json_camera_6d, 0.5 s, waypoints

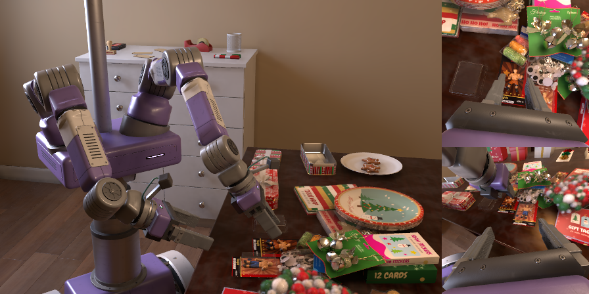R -48 186 1108, 83 36 43, 32 32 -89, 94. L 125 190 1201, 57 78 27, -3 34 -94, 42. Camera 1409, 0 -94 -34
{"right": {"position": [-0.048, 0.186, 1.108], "rotation": [0.460, -0.875, -0.151, 0.320, 0.322, -0.891], "gripper": 0.094}, "left": {"position": [0.125, 0.190, 1.201], "rotation": [0.821, -0.527, -0.221, -0.031, 0.345, -0.938], "gripper": 0.042}}

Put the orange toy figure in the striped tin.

{"right": {"position": [-0.048, 0.186, 1.108], "rotation": [0.459, -0.875, -0.151, 0.321, 0.322, -0.891], "gripper": 0.094}, "left": {"position": [0.124, 0.227, 1.212], "rotation": [0.820, -0.531, -0.214, -0.024, 0.342, -0.940], "gripper": 0.042}}
